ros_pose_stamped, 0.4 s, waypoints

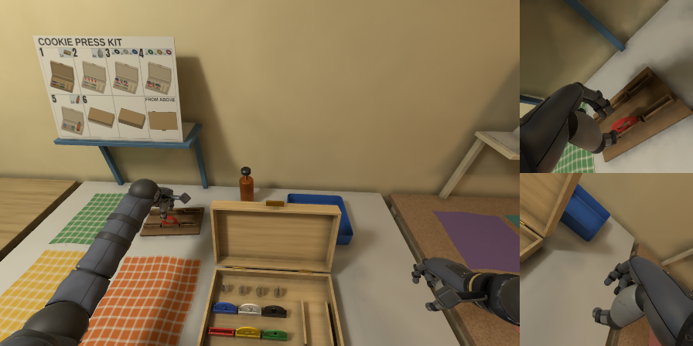R 382 -371 152, -1 0 -100, 100 0 -1, 27, tips 15 18 124, 15 76 125, 6 44 75, -10 40 66, -22 39 59. L 665 348 87, -2 19 -98, -100 -6 1, 28, tips 15 -25 124, 24 -68 126, 6 -68 126, -10 -40 66, -21 -39 59. Base. Head 1 38. Camera 136 2 689, 79 2 -62, 3 -100 0
right_pose: {position: {x: 0.3823, y: -0.3707, z: 0.1521}, orientation: {x: -0.707, y: -0.707, z: 0.001, w: 0.003}}
right_gripper: {position: 0.0268}
right_thumb: {thumb_x: 0.0147, thumb_y: 0.0181, thumb_z: 0.1242}
right_index: {index_x: 0.0151, index_y: 0.0759, index_z: 0.1252}
right_middle: {middle_x: 0.0057, middle_y: 0.0439, middle_z: 0.0749}
right_ring: {ring_x: -0.0100, ring_y: 0.0402, ring_z: 0.0657}
right_little: {little_x: -0.0217, little_y: 0.0393, little_z: 0.0591}
left_pose: {position: {x: 0.6649, y: 0.3483, z: 0.0872}, orientation: {x: -0.725, y: 0.682, z: 0.070, w: 0.062}}
left_gripper: {position: 0.0277}
left_thumb: {thumb_x: 0.0151, thumb_y: -0.0253, thumb_z: 0.1243}
left_index: {index_x: 0.0240, index_y: -0.0677, index_z: 0.1256}
left_middle: {middle_x: 0.0064, middle_y: -0.0683, middle_z: 0.1256}
left_ring: {ring_x: -0.0101, ring_y: -0.0402, ring_z: 0.0661}
left_little: {little_x: -0.0215, little_y: -0.0394, little_z: 0.0591}
base: {forward: 0.0000, left: 0.0000, turn_left: 0.000}
head: {pan: 0.026, tilt: 0.667}

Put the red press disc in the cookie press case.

right_pose: {position: {x: 0.3823, y: -0.3709, z: 0.1520}, orientation: {x: -0.707, y: -0.707, z: 0.001, w: 0.003}}
right_gripper: {position: 0.0266}
right_thumb: {thumb_x: 0.0147, thumb_y: 0.0181, thumb_z: 0.1243}
right_index: {index_x: 0.0150, index_y: 0.0749, index_z: 0.1251}
right_middle: {middle_x: 0.0056, middle_y: 0.0439, middle_z: 0.0749}
right_ring: {ring_x: -0.0100, ring_y: 0.0403, ring_z: 0.0659}
right_little: {little_x: -0.0214, little_y: 0.0392, little_z: 0.0592}
left_pose: {position: {x: 0.6663, y: 0.3474, z: 0.0631}, orientation: {x: -0.725, y: 0.682, z: 0.070, w: 0.068}}
left_gripper: {position: 0.0278}
left_thumb: {thumb_x: 0.0150, thumb_y: -0.0254, thumb_z: 0.1243}
left_index: {index_x: 0.0240, index_y: -0.0683, index_z: 0.1256}
left_ring: {ring_x: -0.0101, ring_y: -0.0402, ring_z: 0.0663}
left_little: {little_x: -0.0210, little_y: -0.0399, little_z: 0.0584}
